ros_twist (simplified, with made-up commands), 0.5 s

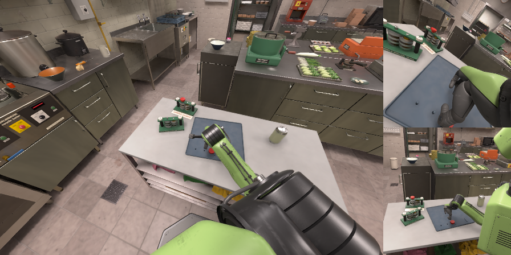R 437 -301 60, 3 3 -100, 76 -65 0, 28, tips 16 17 107, 16 76 108, 6 44 74, -10 41 66. Head -28 49. Camera 119 -38 633, 58 -31 -75, -48 -88 0

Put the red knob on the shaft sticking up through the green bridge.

twist: {linear: {x: -0.079, y: -0.020, z: -0.046}, angular: {x: -0.04, y: 0.05, z: -0.01}}
gripper: {position: 0.028}
thumb: {thumb_x: 0.000, thumb_y: 0.000, thumb_z: 0.000}
index: {index_x: 0.000, index_y: 0.000, index_z: 0.000}
middle: {middle_x: 0.000, middle_y: 0.000, middle_z: 0.000}
ring: {ring_x: 0.000, ring_y: 0.000, ring_z: 0.000}
head: {pan: 0.00, tilt: 0.00}
